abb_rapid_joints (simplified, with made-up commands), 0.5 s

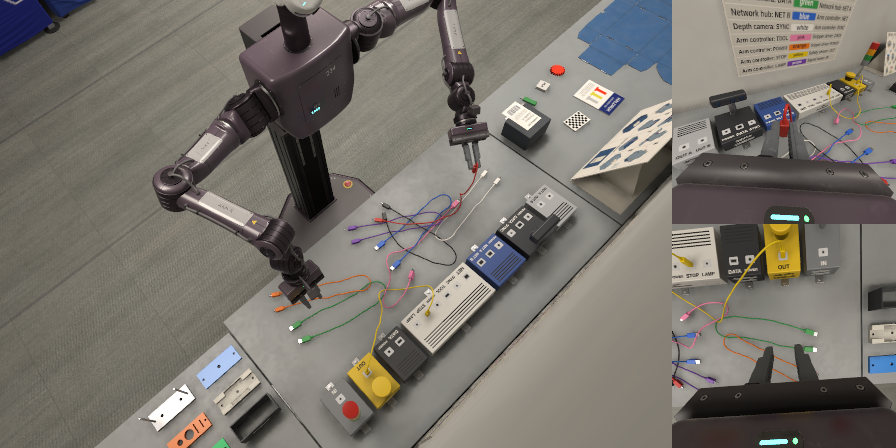R joints 125 70 -128 98 -70 4 -64, 516 -411 213, 25 0 -97, 0 -100 0, 30. L joints 69 85 -93 122 -3 -6 -102, 545 219 231, 76 -51 -41, -56 -83 0, 12. Torso joints 761. Base. Camera 946 -539 1438, -40 24 -88, 67 74 -10
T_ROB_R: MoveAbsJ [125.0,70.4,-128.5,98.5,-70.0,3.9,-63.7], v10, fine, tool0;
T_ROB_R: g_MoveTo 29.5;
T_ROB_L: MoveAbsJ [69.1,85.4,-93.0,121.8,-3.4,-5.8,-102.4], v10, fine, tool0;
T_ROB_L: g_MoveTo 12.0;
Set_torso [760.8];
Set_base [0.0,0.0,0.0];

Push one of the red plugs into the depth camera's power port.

T_ROB_R: MoveAbsJ [125.0,70.5,-128.5,98.5,-70.0,3.9,-63.7], v10, fine, tool0;
T_ROB_L: MoveAbsJ [66.1,70.4,-100.8,102.6,10.4,-16.3,-99.3], v300, fine, tool0;
T_ROB_L: g_MoveTo 0.0;
